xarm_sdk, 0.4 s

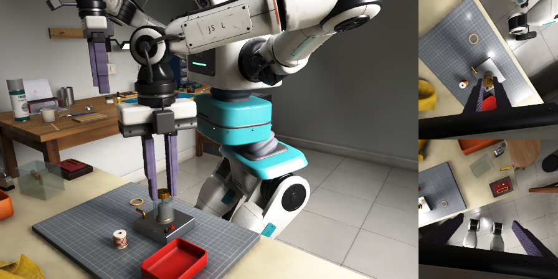R 440 20 249, 0 0 -100, 0 -100 0, 128. L 388 374 94, 0 0 -100, -100 0 0, 24. Base. Camera 527 885 364, -40 -86 -31, -91 42 -1
right.set_servo_cartesian([440.4, 20.2, 249.3, -180.0, 0.0, 0.0])
right.set_gripper_position(850)
left.set_servo_cartesian([388.1, 374.0, 94.2, 179.9, 0.1, -89.9])
left.set_gripper_position(162)
base.move(0.0, 0.0, 0.0)

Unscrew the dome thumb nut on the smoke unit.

right.set_servo_cartesian([440.5, 19.7, 249.0, -179.9, 0.0, 0.0])
left.set_servo_cartesian([388.0, 374.0, 94.2, 179.9, 0.2, -46.8])
left.set_gripper_position(228)
base.move(-0.2, 0.0, 0.0)
